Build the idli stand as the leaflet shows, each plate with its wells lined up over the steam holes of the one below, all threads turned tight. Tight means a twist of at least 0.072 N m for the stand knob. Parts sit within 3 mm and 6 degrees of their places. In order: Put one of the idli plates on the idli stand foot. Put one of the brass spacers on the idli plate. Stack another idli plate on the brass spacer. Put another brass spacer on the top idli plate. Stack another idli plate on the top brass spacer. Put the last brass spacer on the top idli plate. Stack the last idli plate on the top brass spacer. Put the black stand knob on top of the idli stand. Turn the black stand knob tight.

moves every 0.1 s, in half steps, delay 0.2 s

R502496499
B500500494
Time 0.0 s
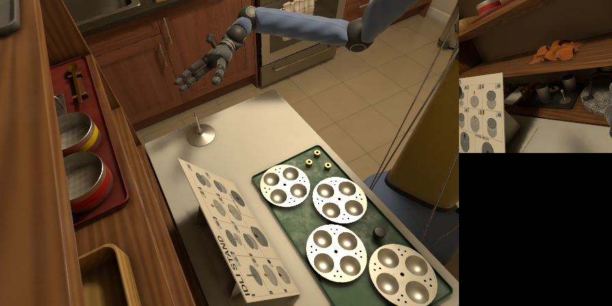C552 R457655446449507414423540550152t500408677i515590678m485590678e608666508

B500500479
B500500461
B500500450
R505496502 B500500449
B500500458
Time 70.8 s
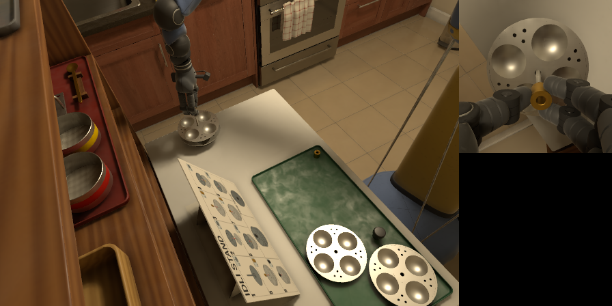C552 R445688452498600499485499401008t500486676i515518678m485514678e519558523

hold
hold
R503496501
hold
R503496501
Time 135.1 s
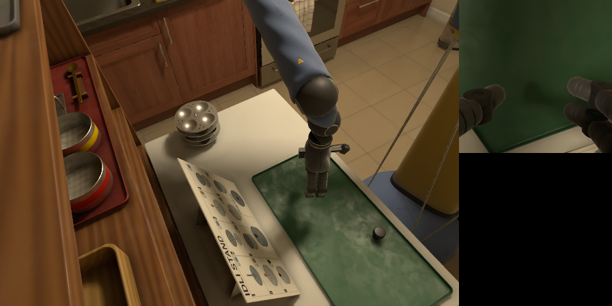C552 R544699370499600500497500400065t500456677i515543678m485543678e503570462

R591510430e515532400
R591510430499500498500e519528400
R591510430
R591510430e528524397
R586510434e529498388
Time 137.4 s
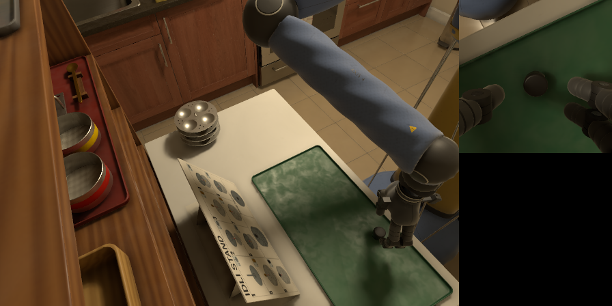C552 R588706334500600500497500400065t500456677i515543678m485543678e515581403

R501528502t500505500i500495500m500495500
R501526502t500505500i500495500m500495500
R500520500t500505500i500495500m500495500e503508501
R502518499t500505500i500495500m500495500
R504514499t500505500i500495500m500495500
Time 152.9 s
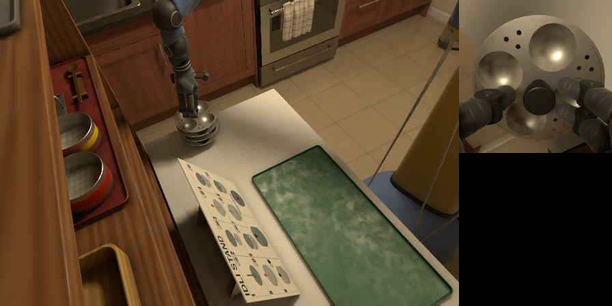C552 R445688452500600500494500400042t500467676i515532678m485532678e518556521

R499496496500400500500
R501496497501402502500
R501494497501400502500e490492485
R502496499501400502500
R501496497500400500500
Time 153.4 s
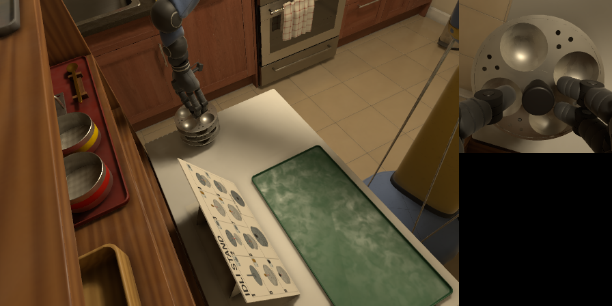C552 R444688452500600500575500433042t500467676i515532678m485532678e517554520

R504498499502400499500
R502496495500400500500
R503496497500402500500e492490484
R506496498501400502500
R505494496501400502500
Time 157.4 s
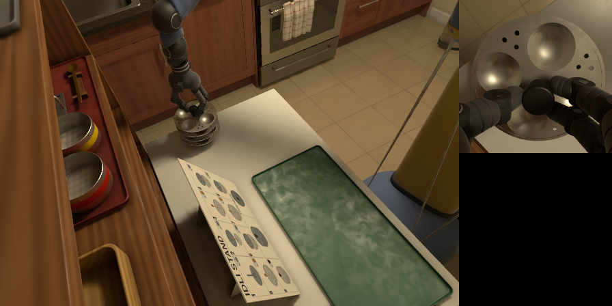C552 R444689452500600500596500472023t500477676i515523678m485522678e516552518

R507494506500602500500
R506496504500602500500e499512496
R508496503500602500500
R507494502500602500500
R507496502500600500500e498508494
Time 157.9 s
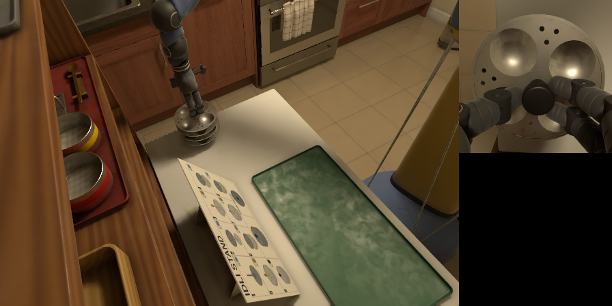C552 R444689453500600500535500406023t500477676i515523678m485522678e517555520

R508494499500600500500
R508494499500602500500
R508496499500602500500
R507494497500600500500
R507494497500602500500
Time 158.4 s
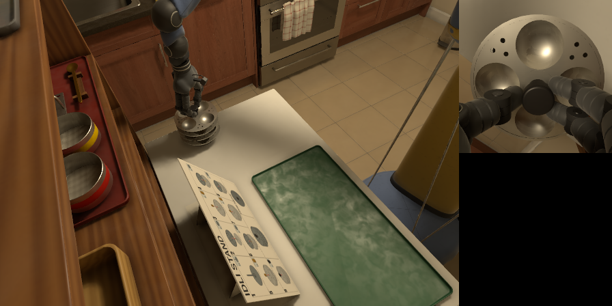C552 R445689453500600500447500415023t500477676i515523678m485522678e518557521

R507494495500600500500e497510493
R505494496500600500500e497508493
R504494494500600500500
R504494494500602500500
R502494495500590500500
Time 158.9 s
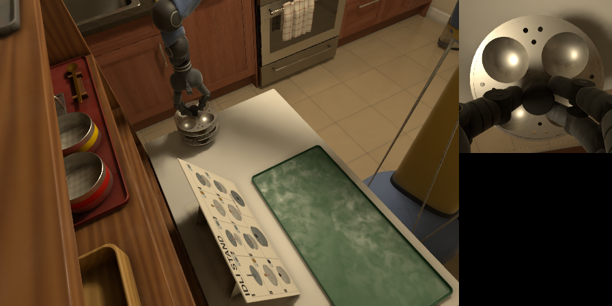C552 R446689453500600500400500491023t500477676i515523678m485522678e519559522

R503494497500552500500
R503494497
hold
hold
Rt500509497i500492498m500493498
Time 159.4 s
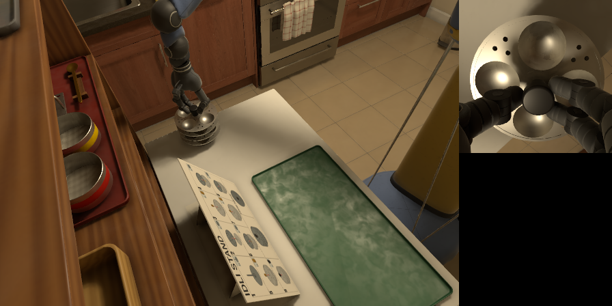C552 R446689452500600500409500541024t500477676i515523678m485522678e519561522

Rt500502500i500498500m500498500
Rt500499500i500501500m500501500
R503496497500490500500t500498500i500502500m500502500
R504496499500456500500t500497499i500503499m500503499e498494494
R503496501500420500500t500495500i500505500m500505500
R503496503500402500500t500493500i500507500m500507500
R503498503500398500500i500505500
R501496504500398500500t500496500e495492491
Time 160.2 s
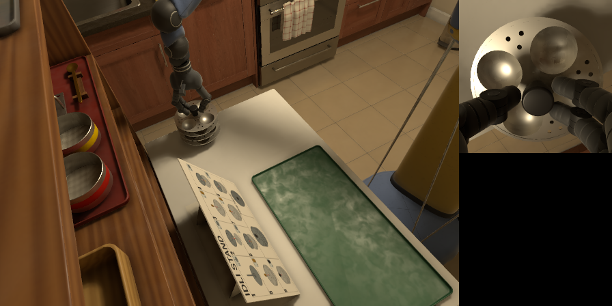C552 R446688452500600500400500503033t500472676i515528678m485527678e518560522

R501496504500398500500m500501500
R501494502500400500500
R503496501500400500500
R500496500501398502500e494490490
R501498502501398502500
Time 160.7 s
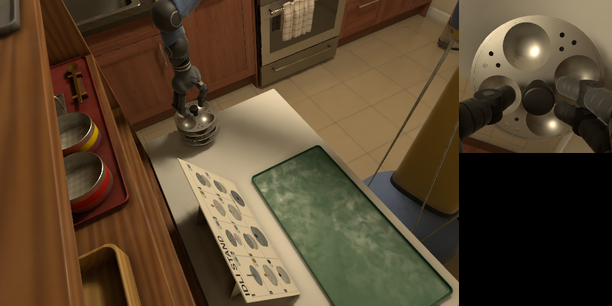C552 R445688453500600500437500422042t500467676i515531678m485532678e518558522

R500496500500398500500
R502496499500400500500
R499496498500398500500
R499496498500398500500e492494486
R501496497501398502500
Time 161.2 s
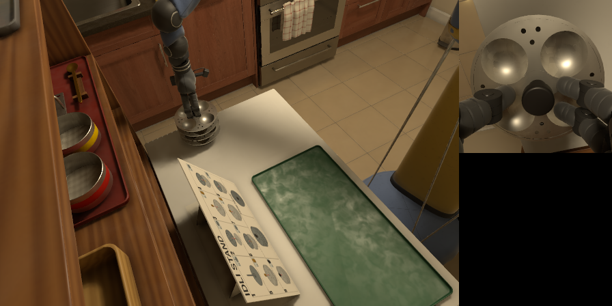C552 R445689453500600500523500403042t500467676i515531678m485532678e518556521

R502494499501400502500
R502496499502400499500e494492485
R501496497502400499500
R500496496500400500500
R503496497500398500500e492492486
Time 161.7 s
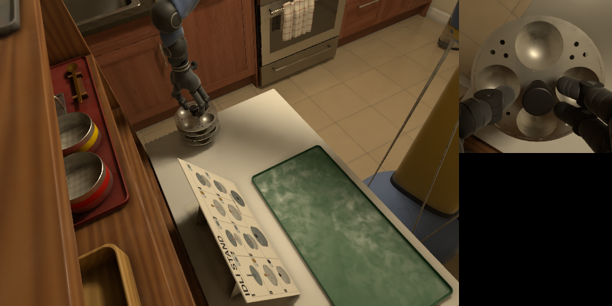C552 R444689452500600500592500460042t500467676i515531678m485532678e516553519

R503496497501398502500
R505494496501398502500
R506496498500400500500
R506498498500400500500e492492486
R505496496500398500500
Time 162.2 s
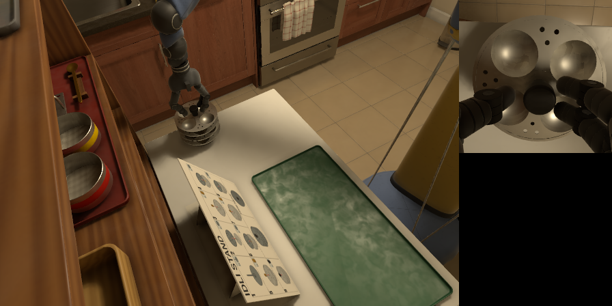C552 R444688452500600500587500549042t500467676i515531678m485532678e515550518

R507496497500398500500
R507496497500398500500e492490486
R506496500500400500500e494484485
R504496500500400500500
R505496502500400500500
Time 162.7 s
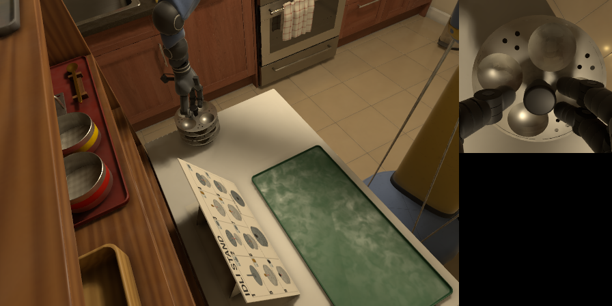C552 R445689451500600500514500599042t500467676i515531678m485532678e515547516

R504496500500410500500
R504496500500446500500
R504496500
hold
hold
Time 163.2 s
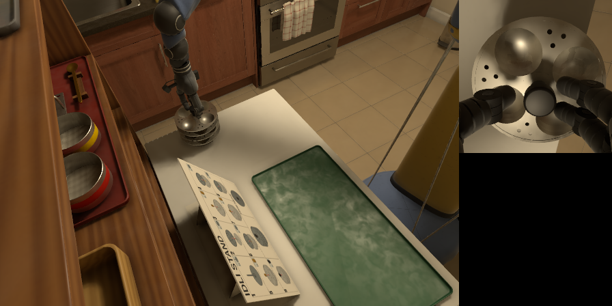C552 R445689451500600500447500585042t500467676i515531678m485532678e514544515

R503496501t500504500i500495500m500495500
R503496503
R503496503500502500500t500504500i500495500m500495500
Rt500504500i500495500m500495500
R504496499500502500500t500504500i500495500m500495500
R504496499t500504500i500495500m500495500
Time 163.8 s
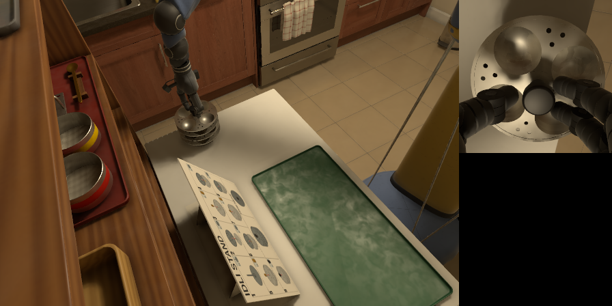C552 R445689452500600500448500585034t500471676i515527678m485527678e514544515

R504496499500502500500t500504500i500500499m500495500
R502496499500508500500t500504501i500500499m500500499
R502496499501542502500t500501500i500498499m500498499
R502496499501578502500t500504498i500493499m500494498
R500498500498598501500t500508496i500490498m500490497e497514497
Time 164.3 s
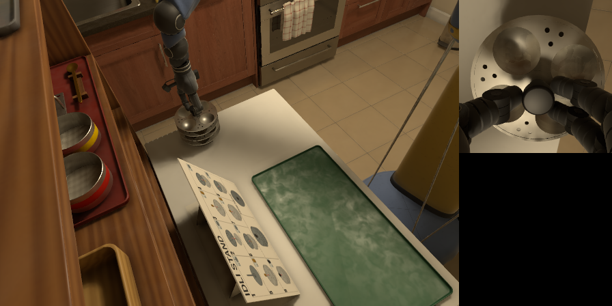C552 R445689452501600500451500587026t500476677i515525678m485523679e514544515

R500496500498602501500t500511495i500489497m500489496
R500496500500602500500t500513495i500490497m500489496
R500496500500602500500i500490497
R500496500500600500500t500513495
R499496503500600500500e498514494
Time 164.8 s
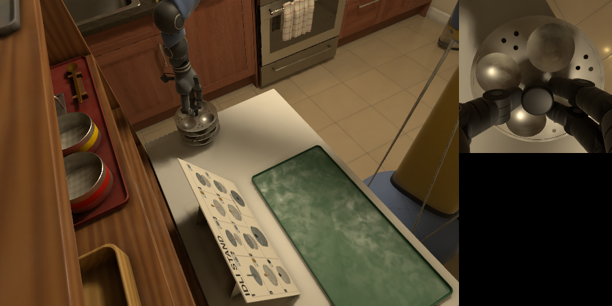C552 R445689452500600500530500595023t500476676i515522678m485522677e515547517

R499494503500602500500
R501496502500602500500
R501496504500602500500
R501494504501602502500e502510499
R504494505501600502500
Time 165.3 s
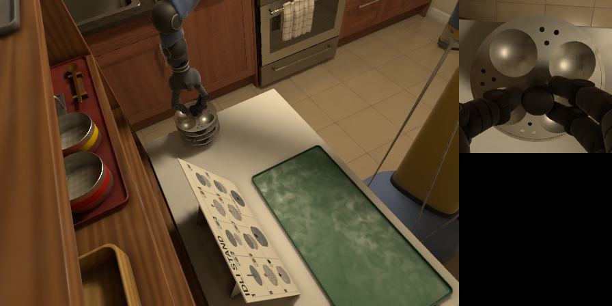C552 R444689452501600500594499534023t500477676i515522678m485522677e515551518

R504494505500602500500
R504494505500602500500
R504496505498602501500e500512500
R506494504500602500500
R506494504500600500500
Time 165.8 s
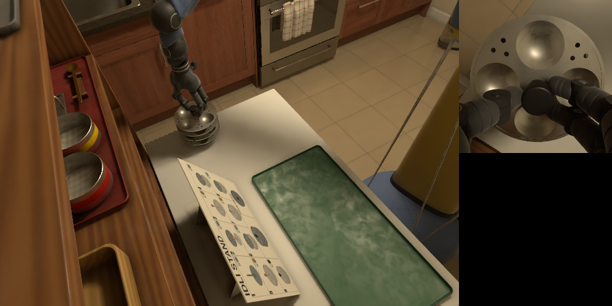C552 R444689453500600500584500446023t500477676i515522678m485522677e517554519

R506494500501600502500
R506494500501602502500
R506494500500602500500e498510494
R508494499500602500500
R508494499500600500500
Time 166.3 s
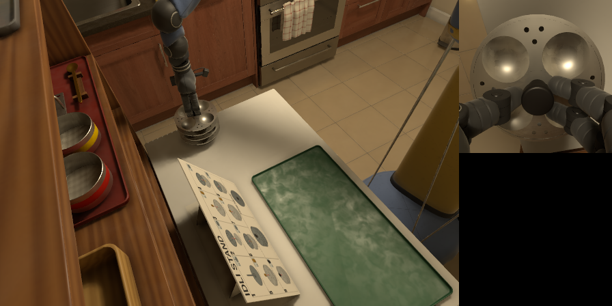C552 R445689453500600500508500400023t500476676i515522678m485522677e518556521

R507494497500600500500
R507494497498602501500e499508496
R507494497498602501500
R507494495500600500500
R505494496500602500500
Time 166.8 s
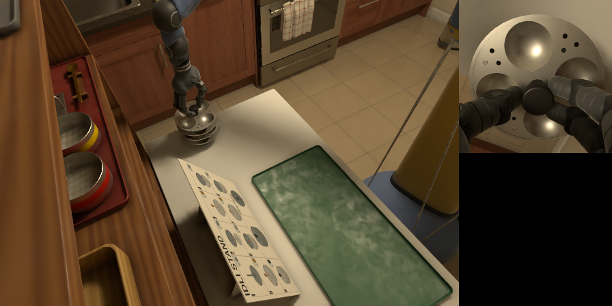C552 R445689453500600500425500434023t500477676i515522678m485522677e519558522

R504494494500600500500
R504494494500600500500e496510491
R502494495500588500500
R502494495500552500500
R503494497498518501500
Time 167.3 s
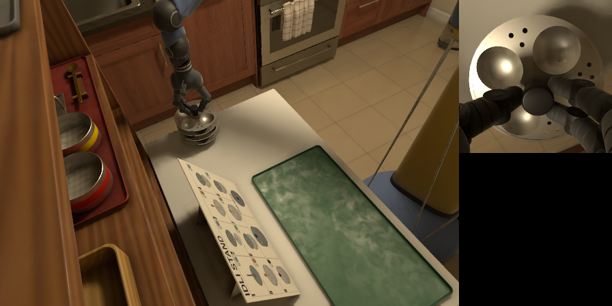C552 R446689453500600500402500519023t500477676i515522678m485522677e519560522

hold
R503494497500500500500
hold
hold
hold
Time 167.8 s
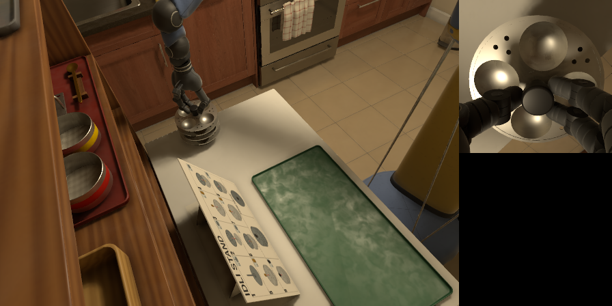C552 R446689452500600500409500542023t500477676i515522678m485522677e519561522

Rt500509497i500493498m500493498
R502494499500498500500t500502500i500498500m500498500
Rt500499500i500501500m500501500
R504494499500490500500t500498500i500503500m500502500
R504496499500456500500t500497500i500504500m500504500
R503496501500420500500t500495500i500506500m500506500
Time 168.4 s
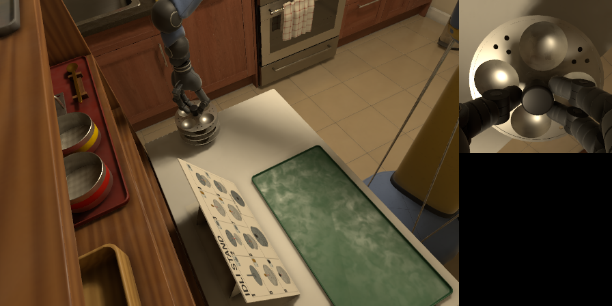C552 R446689452500600500409500541026t500475676i515523678m485523678e519561522

R503496503500402500500t500494500i500506500m500508500e495494491
R503496503500398500500t500495500
R503496503500400500500m500503500
R501498504500398500500
R501496504500398500500t500499500i500501500e495492491
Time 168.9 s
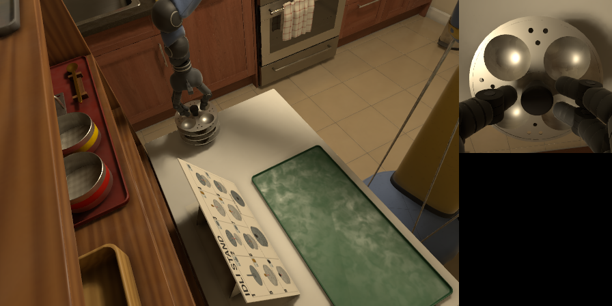C552 R446689453500600500405500467040t500468676i515530678m485531678e519559522

R501494502500398500500
R500494500501400502500
R501496502501400502500
R501498502500400500500e490492485
R500496500500398500500
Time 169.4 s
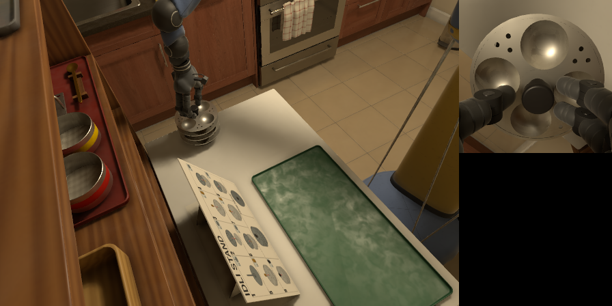C552 R445689453500600500469500405042t500467676i515531678m485532678e518557522

R499494496500398500500
R502496499503398501500
R501498497501400502500
R501496497500398500500e492494486
R501496497500400500500
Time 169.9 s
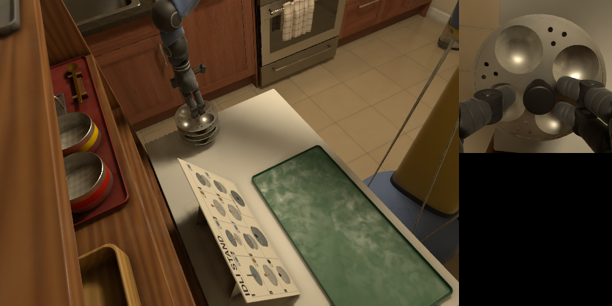C552 R444689453500600500557500418042t500467676i515532678m485532678e517555520

R500496496500400500500
R503496497500398500500e492490484
R504496499501398502500
R503494497501400502500
R506498498500400500500
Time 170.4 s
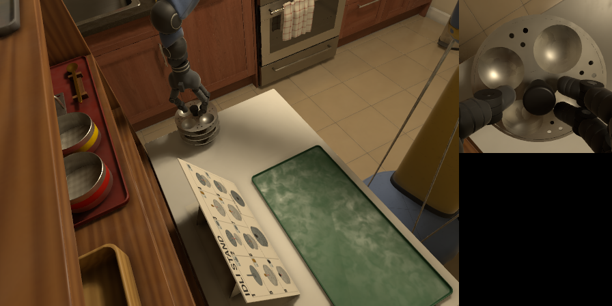C552 R444689452501600500600499496042t500467676i515532678m485532678e516552518

R505496496500398500500
R503496497500398500500e494486485
R506496498500400500500
R506494498500398500500
R508496499501398502500
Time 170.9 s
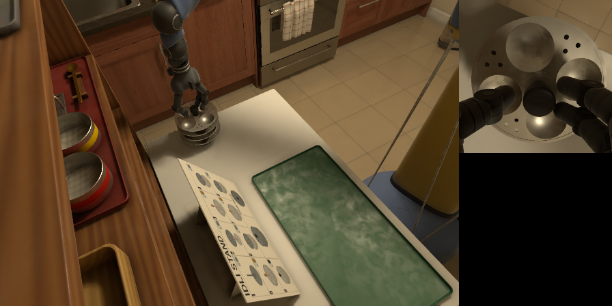C552 R444689452500600500564500577042t500467676i515532678m485532678e515549517

R506496500501400502500
R506496500500398500500e494486485
R506496500500398500500
R504496499500410500500
R505498502500448500500
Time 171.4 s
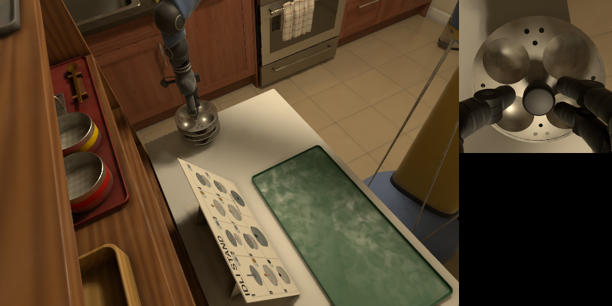C552 R445689452500600500477500597042t500467676i515532678m485532678e514546516

R504496500500484500500
hold
hold
R503496501t500504500i500495500m500495500
R503496503
R503496503500502500500t500504500i500495500m500495500
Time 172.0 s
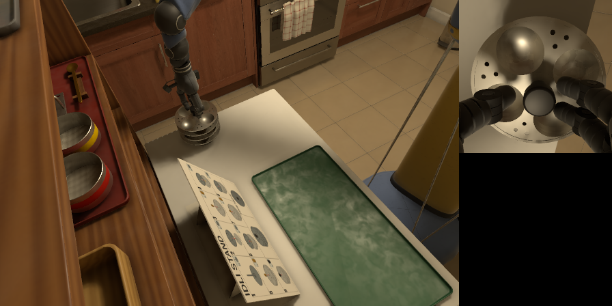C552 R445689452500600500447500585042t500467676i515532678m485532678e514544516

Rt500504500i500495500m500495500
R504496499500502500500t500504500i500495500m500495500
Rt500504500i500495500m500495500
R504496499500502500500t500504500i500499500m500495500
R504496499500508500500t500504500m500500499
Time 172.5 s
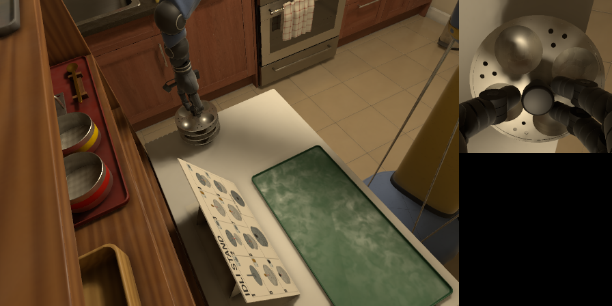C552 R445689452500600500448500586029t500473676i515525678m485524678e514544516

R502496499500542500500t500502499i500497499m500497499
R500496500500578500500t500507498i500492498m500493498
R500496500500596500500t500511496i500488497m500489497e500512496
R499496498500602500500t500514495i500488496m500488496
R499496498501602502500
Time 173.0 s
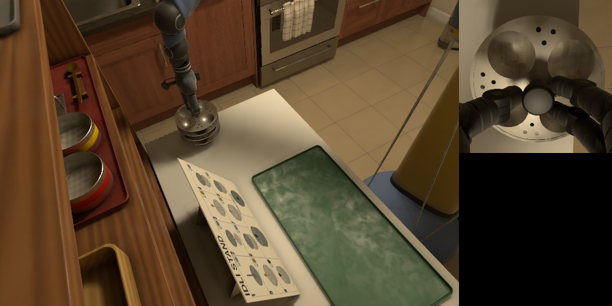C552 R445689452500600500475500597025t500476676i515524678m485523678e515546516

R500496500501602502500t500514495i500488496m500488496
R498494501500602500500
R499494503498602501500e499510498
R499496503500600500500
R501494502500600500500
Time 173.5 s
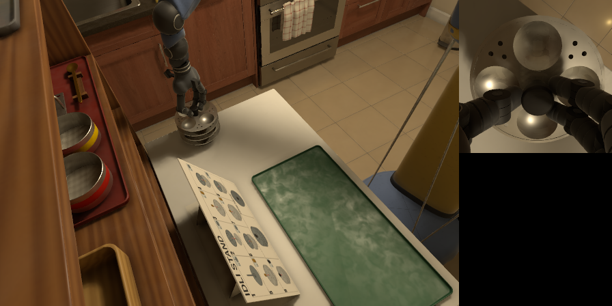C552 R445689452500600500562500578023t500476676i515522678m485522678e515549517

R501494504500600500500
R501496504501602502500
R504494505501604502500
R504494505500602500500e499510496
R504496505500600500500
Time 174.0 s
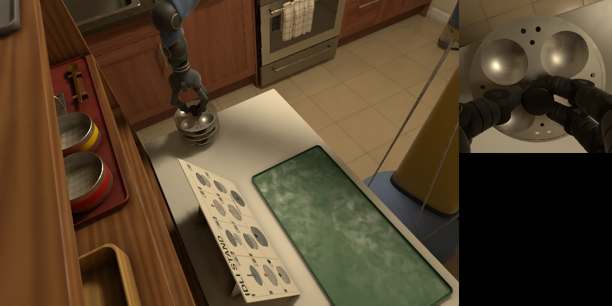C552 R444689453500600500600500499023t500477676i515522678m485522678e516552519

R505494502500600500500
R506494504500602500500
R506494504500602500500
R508494503500602500500e499508496
R507494502500602500500
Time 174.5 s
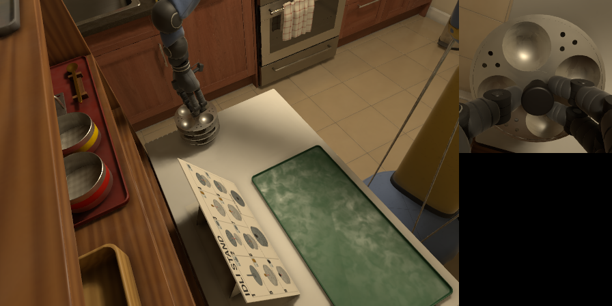C552 R444689453500600500559500419023t500476676i515522678m485522678e517555520

R506494500500602500500
R508494499500600500500
R507494497500600500500
R507494497498602501500e499508498
R507494497498602501500
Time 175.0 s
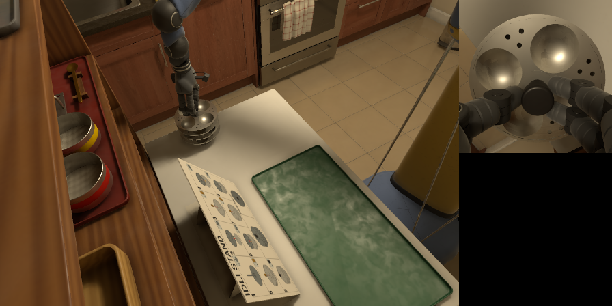C552 R445689454500600500472500404023t500476676i515522678m485522678e518557522

R507494495500602500500
R507494495500600500500
R504494494500602500500
R505494496498600501500e498508494
R504494494498600501500
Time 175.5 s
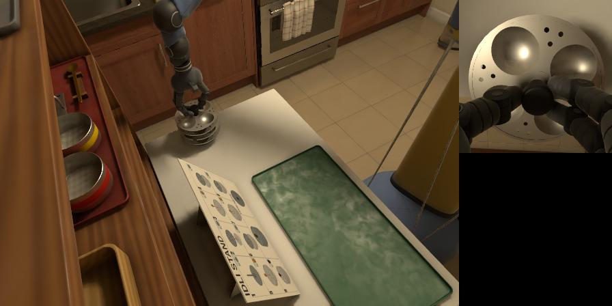C552 R446689453500600500406500465023t500477676i515522678m485522678e519559522

R502494495500588500500
R502494495500552500500
R503494497
hold
hold
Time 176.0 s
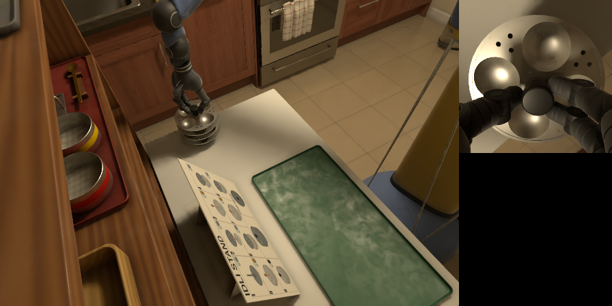C552 R446689453500600500408500540023t500477676i515522678m485522678e519561522

Rt500509497i500492498m500493498
Rt500502500i500498500m500498500
Rt500499500i500501500m500501500
R503494497500490500500t500498500i500502500m500502500
R504496499500456500500t500497499i500503499m500503499
R503496501500422500500t500495499i500505499m500506499
R503496503500402500500t500493500i500507500m500508500e495492493
